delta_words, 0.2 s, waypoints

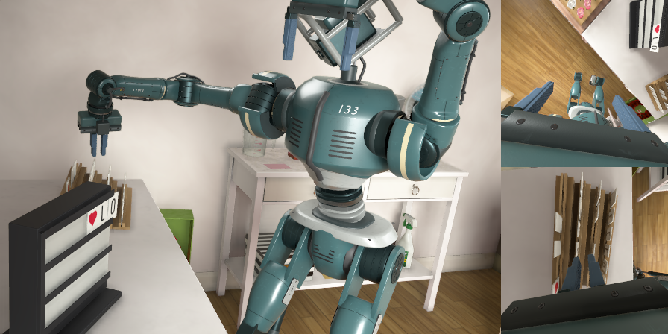R -388 451 1563, -6 97 25, 88 -7 47, 15. L 127 81 1025, 0 100 0, -79 0 61, 110. Base. Camera 637, 3 28 96, 99 -11 0

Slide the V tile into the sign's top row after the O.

R left 35 down 19 away 85 tipaway 4 cw 17 tipleft 5 L right 0 B500500500
